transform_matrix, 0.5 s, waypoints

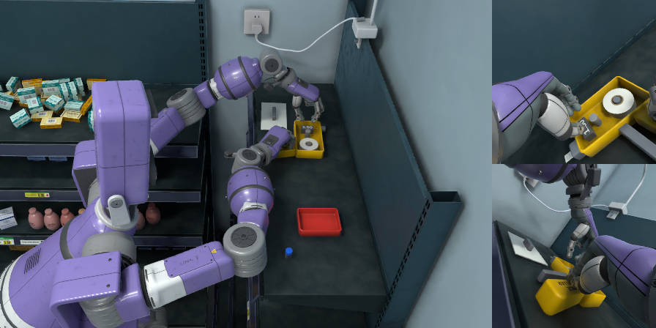R 569 313 37, 49 46 -74, 53 52 67, 0, tips 12 51 121, 21 51 126, 4 56 127, -13 49 122. L 666 397 67, 14 -5 -99, -93 32 -15, 20, tips 15 -29 124, 24 -64 125, 6 -64 125, -10 -40 66. Base. Camera 269 -772 999, 12 72 -68, 99 -15 2
right matrix: -0.696 0.529 0.485 0.569 0.718 0.524 0.459 0.313 -0.012 0.667 -0.745 0.037; gripper: 0.000; thumb: 0.012 0.051 0.121; index: 0.021 0.051 0.126; middle: 0.004 0.056 0.127; ring: -0.013 0.049 0.122
left matrix: -0.328 -0.935 0.138 0.666 -0.945 0.324 -0.046 0.397 -0.001 -0.146 -0.989 0.067; gripper: 0.020; thumb: 0.015 -0.029 0.124; index: 0.024 -0.064 0.125; middle: 0.006 -0.064 0.125; ring: -0.010 -0.040 0.066
base: 0.000 0.000 0.000

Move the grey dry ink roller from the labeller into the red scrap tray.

right matrix: -0.706 0.542 0.455 0.571 0.708 0.542 0.452 0.314 -0.002 0.642 -0.767 0.016; thumb: 0.015 0.047 0.122; index: 0.020 0.043 0.124; middle: 0.005 0.046 0.124; ring: -0.012 0.047 0.122
left matrix: -0.328 -0.935 0.136 0.668 -0.945 0.324 -0.048 0.389 0.001 -0.144 -0.990 0.057
